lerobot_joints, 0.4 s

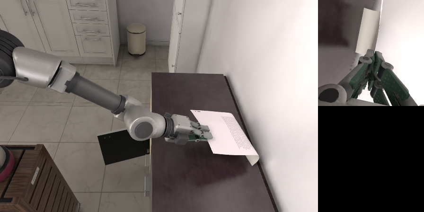R joints 87 34 95 -24 -16 -69, 272 -911 1098, 16 -90 -40, 7 -40 91, 1. Camera -159 -710 1684, 69 -6 -72, -3 -100 5
{"j1.pos": 86.9, "j2.pos": 33.7, "j3.pos": 94.8, "j4.pos": -24.4, "j5.pos": -16.1, "j6.pos": -69.1, "grip.pos": 1}

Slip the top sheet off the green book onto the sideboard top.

{"j1.pos": 87.6, "j2.pos": 31.0, "j3.pos": 106.2, "j4.pos": -27.0, "j5.pos": -14.8, "j6.pos": -67.6, "grip.pos": 0}
